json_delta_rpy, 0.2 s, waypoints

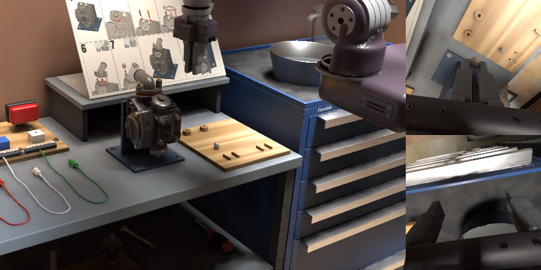R 314 -155 222, 0 0 -100, 0 100 0, 94. L 473 268 197, 0 -1 -100, -93 -36 0, 12. Base. Camera -792 1210 703, 72 -56 -40, -59 -80 6

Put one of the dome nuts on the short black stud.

{"right": {"position": {"x": -0.4, "y": 0.4, "z": 0.2}, "rotation": {"roll": 0.0, "pitch": -0.1, "yaw": 0.0}}, "left": {"position": {"x": -20.0, "y": 101.9, "z": 45.3}, "rotation": {"roll": 0.4, "pitch": 0.5, "yaw": 5.8}, "grip": 0.00}, "base": {"forward": -0.2, "left": -0.1, "turn_left": 0.0}}
